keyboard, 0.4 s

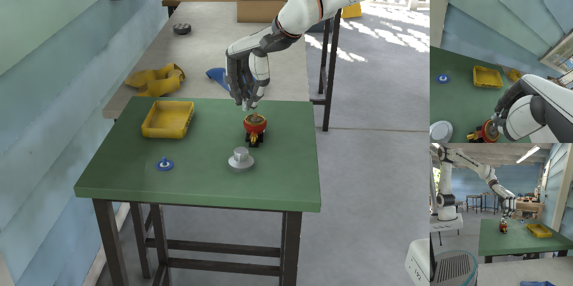R 57 490 953, -4 100 3, -71 -5 70, 9, tips 20 49 176, 30 82 178, 6 76 178, -18 74 172, -39 77 155. Camera 1458, -2 54 84, 100 4 0

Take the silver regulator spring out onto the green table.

> a59 f51 s16 q5 x9
